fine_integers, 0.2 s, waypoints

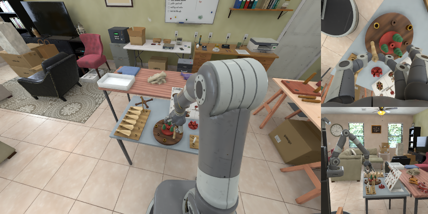R 511 59 176, 8 3 -100, 88 48 8, 12, tips 0 -18 174, 30 95 176, 0 17 177, -30 103 173. Base. Head 1 44. Camera 20 158 863, 72 1 -70, 2 -100 0
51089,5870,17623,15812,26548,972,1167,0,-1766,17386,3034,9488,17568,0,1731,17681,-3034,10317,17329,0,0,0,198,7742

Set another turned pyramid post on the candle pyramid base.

50983,5873,17014,15859,26601,878,0,0,-1166,17186,3034,9498,17560,0,631,17381,-3034,10417,17229,-1,0,1,198,7742
